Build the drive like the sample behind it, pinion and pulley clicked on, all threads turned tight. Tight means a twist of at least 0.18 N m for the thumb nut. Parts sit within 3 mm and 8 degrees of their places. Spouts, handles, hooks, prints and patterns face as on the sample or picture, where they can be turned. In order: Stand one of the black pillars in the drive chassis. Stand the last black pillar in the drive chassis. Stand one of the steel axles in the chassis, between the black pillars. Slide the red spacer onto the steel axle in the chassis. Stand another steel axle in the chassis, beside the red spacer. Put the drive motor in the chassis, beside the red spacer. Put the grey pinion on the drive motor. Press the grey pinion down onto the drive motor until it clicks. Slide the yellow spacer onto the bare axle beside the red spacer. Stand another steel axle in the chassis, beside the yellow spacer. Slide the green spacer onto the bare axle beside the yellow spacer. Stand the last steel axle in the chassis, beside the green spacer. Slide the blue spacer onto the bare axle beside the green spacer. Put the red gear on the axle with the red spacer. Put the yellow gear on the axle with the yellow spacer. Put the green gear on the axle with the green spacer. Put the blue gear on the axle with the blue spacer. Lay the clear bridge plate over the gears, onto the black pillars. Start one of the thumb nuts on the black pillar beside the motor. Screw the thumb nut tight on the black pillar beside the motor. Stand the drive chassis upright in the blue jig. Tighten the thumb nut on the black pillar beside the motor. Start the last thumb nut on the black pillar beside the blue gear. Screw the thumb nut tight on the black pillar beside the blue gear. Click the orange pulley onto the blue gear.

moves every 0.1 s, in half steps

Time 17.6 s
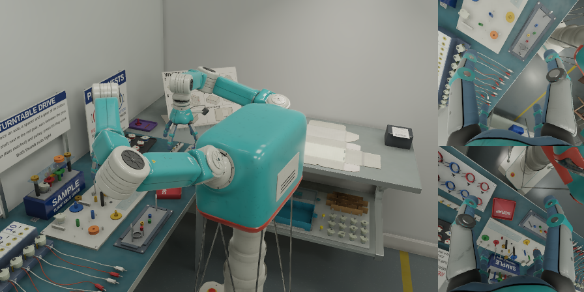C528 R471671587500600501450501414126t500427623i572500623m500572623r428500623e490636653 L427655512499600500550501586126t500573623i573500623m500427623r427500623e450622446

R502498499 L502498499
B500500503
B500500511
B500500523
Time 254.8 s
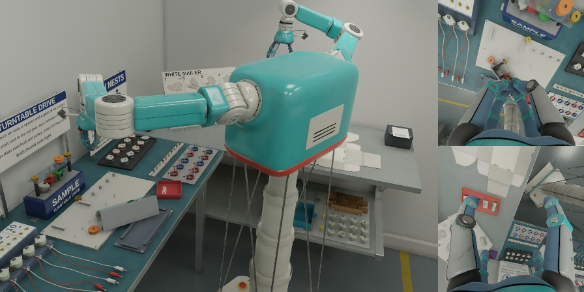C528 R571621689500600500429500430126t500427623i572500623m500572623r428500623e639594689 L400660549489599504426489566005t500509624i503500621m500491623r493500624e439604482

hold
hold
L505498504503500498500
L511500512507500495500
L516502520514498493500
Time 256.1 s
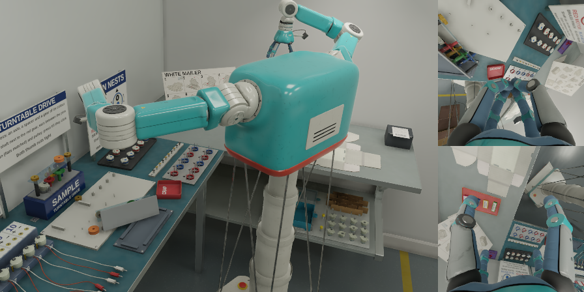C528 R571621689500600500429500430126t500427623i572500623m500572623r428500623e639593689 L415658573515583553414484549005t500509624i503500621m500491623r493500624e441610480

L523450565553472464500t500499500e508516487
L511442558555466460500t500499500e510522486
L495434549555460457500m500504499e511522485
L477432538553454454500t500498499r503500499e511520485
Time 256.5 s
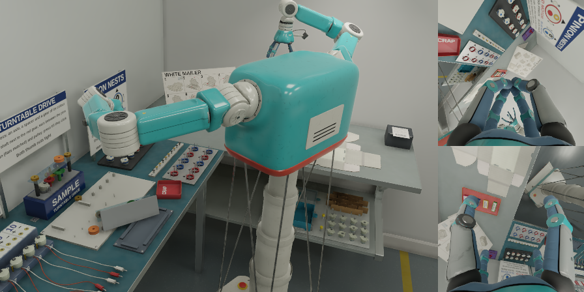C528 R571621689500600500429500430126t500427623i572500623m500572623r428500623e639593689 L418645586518550585403497522007t500510624i506500622m500490624r493500625e442614477

L458432524551448450500t500502499i503500501m500504499e513524484
L440438508549444447500t500490491i488500489m500518487r521500486e515526483
L425452493545440445500t500486489i484500486m500522483r525500482e516526481
L420470487536440451500t500477480i472500470m500533466r536500464e510522490
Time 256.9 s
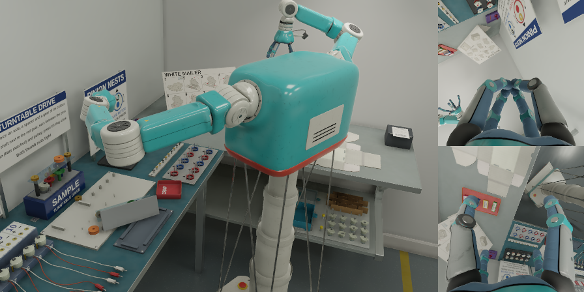C528 R571621689500600500429500430126t500427623i572500623m500572623r428500623e639594689 L405632589492514599407534487002t500508621i505500620m500493623r496500623e445618474

L429492496526446460500t500483487i478500480m500528476r530500473e501518504
L443514513512452472500t500490493i486500489m500519486r522500483
L457538525495458479500t500497499i495500497m500509494r513500492e481512532
L471558525482464478500t500503502i503500502m500500499r503500498e479508536
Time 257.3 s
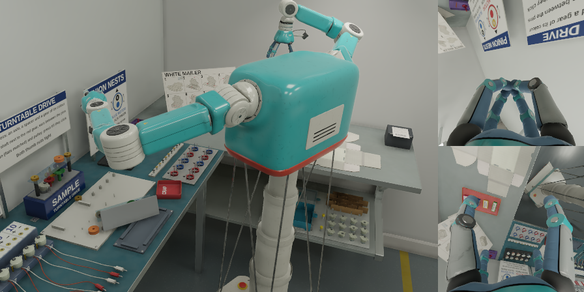C528 R571621689500600500429500430126t500427623i572500623m500572623r428500623e639593689 L391635591460510591427556461002t500508620i505500619m500493622r497500623e444621477

L485578517470470474500e479504536
L496590505461472471500t500501500e481502535
L502600482453472467500e484498530
L507604457451472464500e489494520
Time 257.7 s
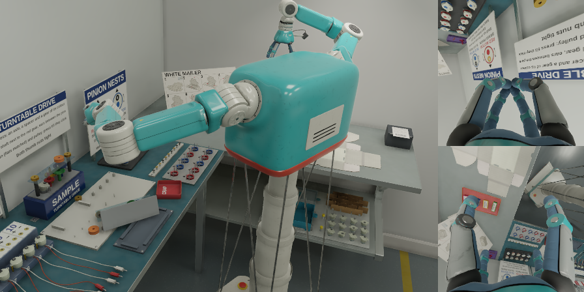C528 R571621689500600500429500430126t500427623i572500623m500572623r428500623e639594689 L389655592447543573450554433007t500510622i508500620m500490622r496500623e440622484

L512600436448472460500i499500500e491494516
L523592424446476460500t500488492i482500489m500519487r520500485e494494512
L539580422446482460500t500477482i469500472m500532470r533500466e494494512
L552568423448486460500t500475478i466500466m500534463r536500459e496496508
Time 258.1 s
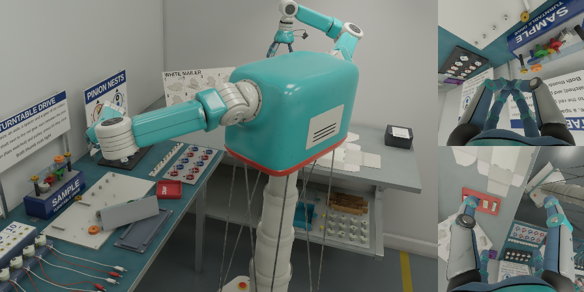C528 R571621689500600500429500430126t500427623i572500623m500572623r428500623e639593689 L394677577456580541477533409001t500507620i505500619m500493620r497500622e438621487

L560554422450490459500t500483486i474500477m500527475r530500471e496496508
L564540427453496460500t500489492i482500486m500519485r523500481
L564528431456500460500t500496497i490500494m500511493r514500490
L565518439462502463500t500502501i499500500m500502499r505500497
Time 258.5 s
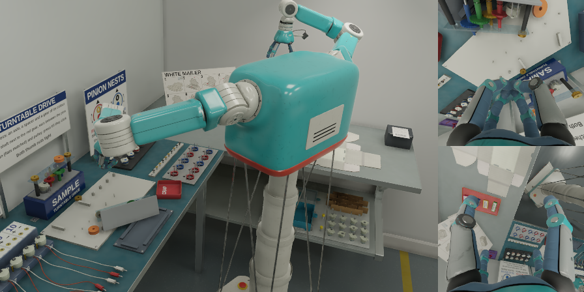C528 R571621689500600500429500430126t500427623i572500623m500572623r428500623e639593689 L408687561481598508486505401002t500508619i505500619m500493620r497500622e437620488

L561508444466502465500t500504502i503500502m500498501r501500499
L555500450468504468500i502500501
L548494457474504472500
L539492466479506476500t500495497i492500495m500508495r510500493
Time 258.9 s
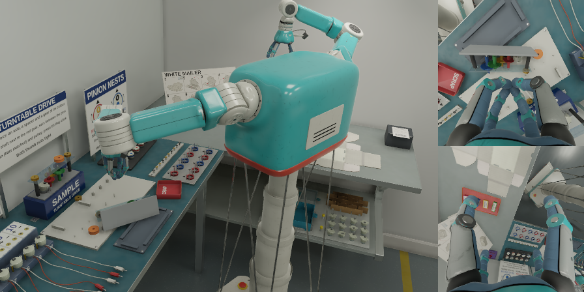C528 R571621689500600500429500430126t500427623i572500623m500572623r428500623e639593689 L420689549505599485482486403008t500511621i508500621m500490621r495500622e437619489

L532490473484504480500t500483488i476500481m500524480r526500478
L527492479487504485500t500474477i466500464m500534462r536500459
L519492485490502490500t500480484i471500473m500529472r531500468
L509494492495502493500t500488490i479500482m500521482r524500478
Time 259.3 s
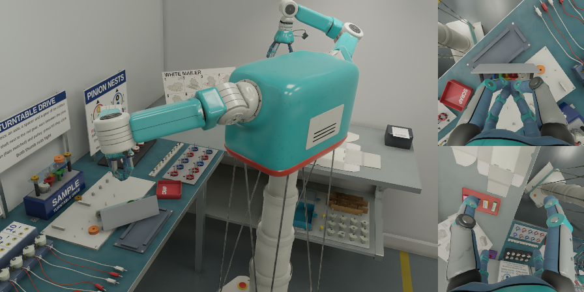C528 R571621689500600500429500430126t500427623i572500623m500572623r428500623e639593689 L426687544515596475477479405000t500506617i505500618m500493618r497500620e437619489

Lt500494496i487500491m500513491r517500488
Lt500499500i496500497m500505497r508500495
L502498499t500504503i504500502m500498502r499500501
Lm500498502
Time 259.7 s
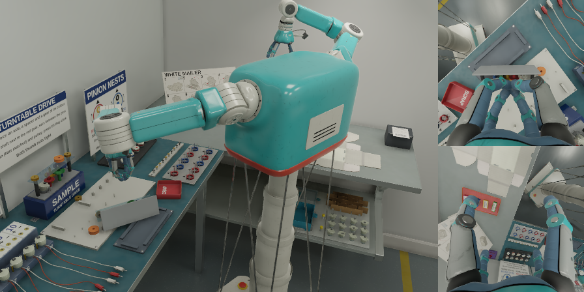C528 R571621689500600500429500430126t500427623i572500623m500572623r428500623e639593689 L426687544517595474476479405005t500509619i507500619m500491619r496500621e437619490

hold
Lt500501500i500500501r501500499
Lt500489492i483500489m500517488r517500486
Lt500478482i468500472m500530471r531500468
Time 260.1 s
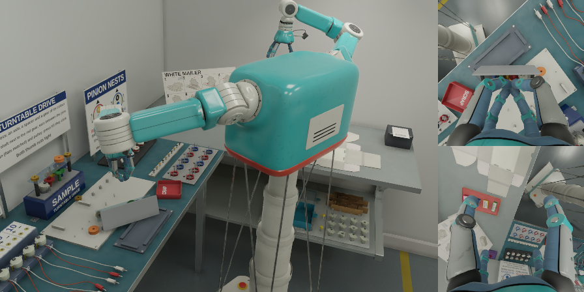C528 R571621689500600500429500430126t500427623i572500623m500572623r428500623e639593689 L426687544517595474476479405003t500509618i506500619m500492619r497500620e437619489

Lt500476478i465500464m500533463r534500460
Lt500483486i473500475m500526475r528500472
Lt500490492i480500484m500519485r521500482
Lt500496498i488500492m500512493r513500491
Lt500501501i497500498m500503499r504500497
Lt500504503i503500502m500498502r498500501
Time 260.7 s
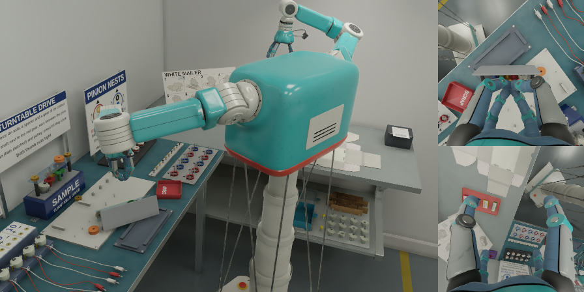C528 R571621689500600500429500430126t500427623i572500623m500572623r428500623e639593689 L426687544517595474476479405004t500509618i506500619m500491619r496500620e437619489

hold
Li502500501
Lt500498499i496500498m500504498r504500498
Lt500484490i478500484m500521484r521500483
Lt500475480i466500468m500533467r532500465
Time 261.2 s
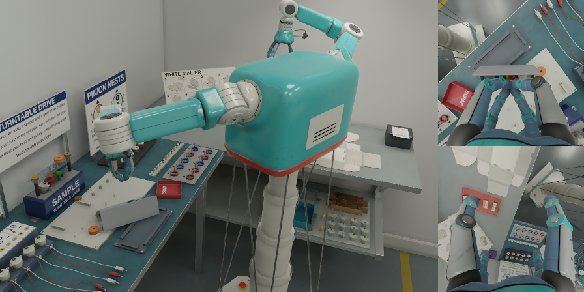C528 R571621689500600500429500430126t500427623i572500623m500572623r428500623e639593689 L426687544517595474476479405004t500509619i506500619m500492619r496500620e437619489

Lt500476479i467500465m500533465r533500462
Lt500483486i473500476m500526476r527500473
Lt500489492i480500485m500519485r520500483
Lt500495496i488500492m500512492r512500491
Lt500501500i497500499m500503499r504500498
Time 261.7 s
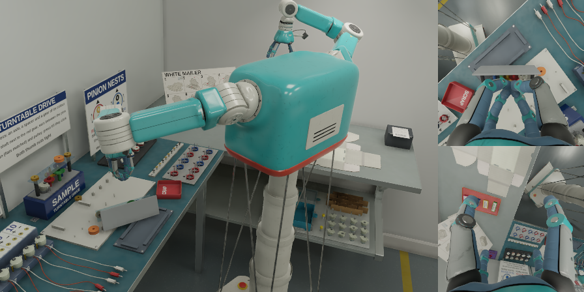C528 R571621689500600500429500430126t500427623i572500623m500572623r428500623e639593689 L426687544517595474476479405002t500508618i505500619m500493618r496500620e437619489

Lt500504502i503500502m500498502r498500502
hold
hold
Lt500490496i488500492m500513492r513500491
Lt500478486i472500476m500528476r528500474
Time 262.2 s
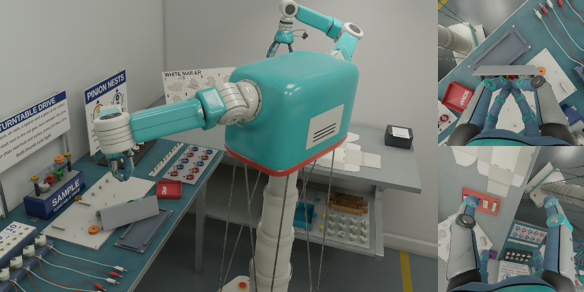C528 R571621689500600500429500430126t500427623i572500623m500572623r428500623e639593689 L426687544517595474476479405005t500510619i506500620m500491620r495500621e437619489

Lt500472477i465500462m500534461r534500458
Lt500479483i471500472m500528472r529500469
Lt500485488i478500481m500522481r523500479
Lt500491494i485500490m500515490r515500489
Lt500497498i494500497m500507497r507500496
Lt500504501i503500502m500498502r498500502
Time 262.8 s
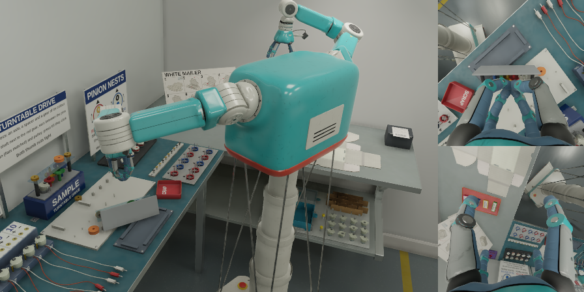C528 R571621689500600500429500430126t500427623i572500623m500572623r428500623e639593689 L426687544517595474476479405002t500508619i505500620m500492619r495500620e437619489

Lt500503501i503500502m500498502
L500500500t500502501r499500501
L500508500t500505501i505500502m500496501r495500502
L500518500t500510502i511500502m500489502r486500503
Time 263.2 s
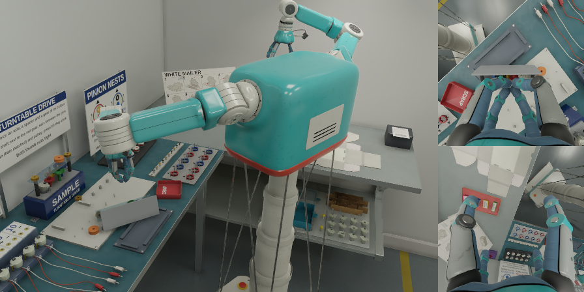C528 R571621689500600500429500430126t500427623i572500623m500572623r428500623e639593689 L426689544516595474476479405011t500513620i509500622m500489621r491500622e437619490

L500530500t500513502i515500502m500485502r481500502
L500536500500498500500m500488502r485500501
L501540502t500504501i507500501m500494501r492500500
L501540502r498500500
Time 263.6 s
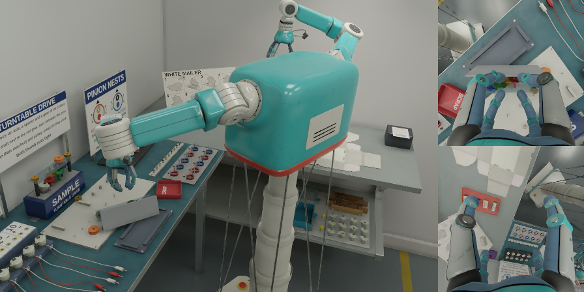C528 R571621689500600500429500430126t500427623i572500623m500572623r428500623e639593689 L426697544517595474477478405034t500523622i522500624m500476623r476500624e437624491

L501540502501500502500t500499501m500501500r501500500
L500536500i499500500
L500528500t500499500
L500520500500498500500t500499500m500501500r502500499
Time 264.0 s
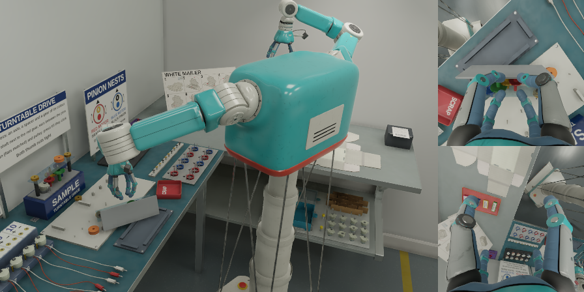C528 R571621689500600500429500430126t500427623i572500623m500572623r428500623e639593689 L426704545517595475477479405032t500522623i522500624m500477623r477500624e438628493

Lt500499500
Lm500501500
Lr501500500
L502498499
Lt500499500m500501500r501500500
L502504496
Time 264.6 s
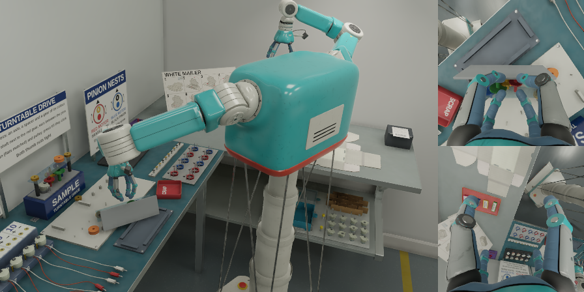C528 R571621689500600500429500430126t500427623i572500623m500572623r428500623e639593689 L426705545517595475478479405030t500521623i521500624m500478623r479500623e438629493

L504512495
L504518492
L504520492501500502500
L504520492
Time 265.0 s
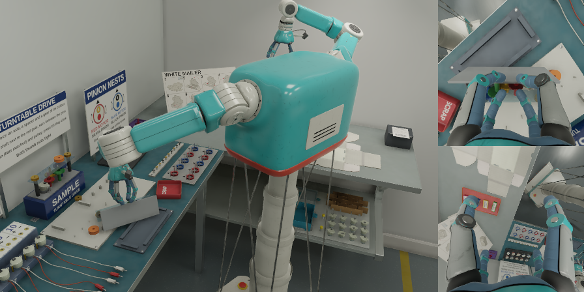C528 R571621689500600500429500430126t500427623i572500623m500572623r428500623e639593689 L427709544516595475478479405028t500521623i521500624m500479623r479500623e438631493

L504518492
L503516493
L503514493500502500500
hold
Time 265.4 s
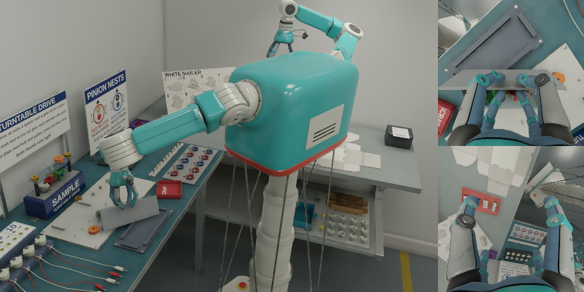C528 R571621689500600500429500430126t500427623i572500623m500572623r428500623e639593689 L427713542516596475478479405028t500521623i521500624m500479623r479500623e439632492

hold
hold
Lt500496500i494500499m500504500r505500500
hold
L502498499t500496500i494500500m500504500r505500500
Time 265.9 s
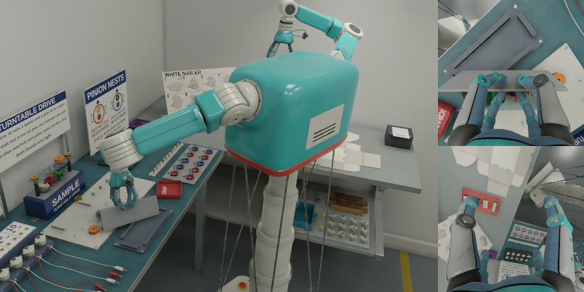C528 R571621689500600500429500430126t500427623i572500623m500572623r428500623e639593689 L427713542516596475477479405024t500518623i518500623m500481623r482500623e439632492

Lt500496500i495500500m500504500r505500500
Lt500496500i495500500m500504500r505500500
Lt500496500i495500500m500504500r505500500
Lt500496500i495500500m500505500r506500500
